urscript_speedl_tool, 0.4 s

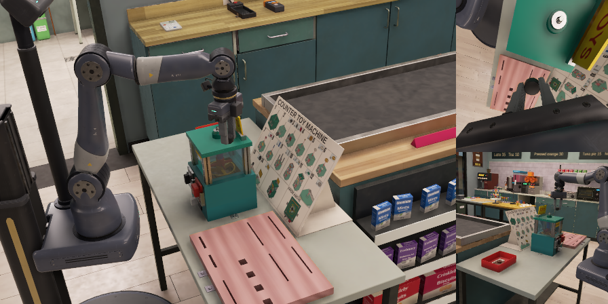R -50 724 1351, 0 100 0, 54 0 84, 28. Base. Camera 1805, -4 50 87, 100 7 0

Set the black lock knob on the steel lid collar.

speedl(in_tool([0.155, 0.130, -0.052, 0.00, 0.00, -0.63]), a=5)
rq_move(254)
set_base([0.000, 0.000, 0.000])
